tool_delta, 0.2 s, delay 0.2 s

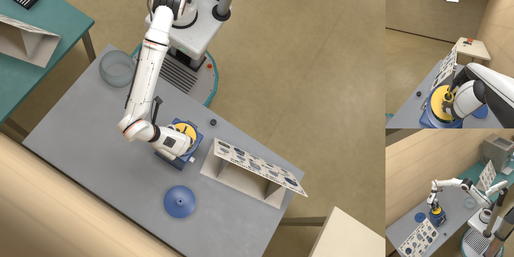R 136 1249 341, 25 90 37, 84 -2 -54, 17, tips 21 40 176, 22 92 178, 10 64 89, -14 61 80, -31 59 72. Base. Camera 2263, 13 95 28, 99 -14 0

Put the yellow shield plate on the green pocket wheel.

R498500503500500500485t503528492i504472491m500500500r499500500l501500501
